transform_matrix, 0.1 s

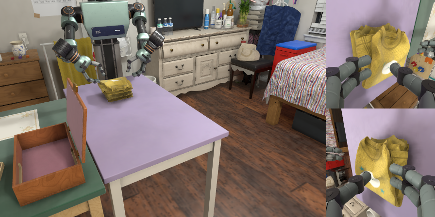R 617 -149 145, -4 66 -75, 10 -74 -66, 28, tips 0 -23 146, 12 22 147, -12 22 147. L 609 32 144, -5 -67 -74, 10 -74 66, 28, tips 0 23 146, 12 -22 147, -12 -22 147. Base. Camera 1868 -244 563, -83 30 -46, 36 93 -3
right matrix: 0.995 0.098 -0.036 0.617 0.097 -0.744 0.661 -0.149 0.038 -0.661 -0.750 0.145; gripper: 0.028; thumb: 0.000 -0.023 0.146; index: 0.012 0.022 0.147; middle: -0.012 0.022 0.147
left matrix: 0.994 0.097 -0.050 0.609 0.040 -0.744 -0.667 0.032 -0.102 0.661 -0.744 0.144; gripper: 0.028; thumb: 0.000 0.023 0.146; index: 0.012 -0.022 0.147; middle: -0.012 -0.022 0.147
base: 0.000 0.000 0.000

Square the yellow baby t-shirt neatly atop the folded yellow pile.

right matrix: 0.994 0.099 -0.035 0.614 0.097 -0.739 0.666 -0.151 0.040 -0.666 -0.745 0.155; index: 0.012 0.021 0.147
left matrix: 0.994 0.098 -0.048 0.606 0.040 -0.737 -0.675 0.034 -0.101 0.669 -0.736 0.154; middle: -0.012 -0.021 0.147
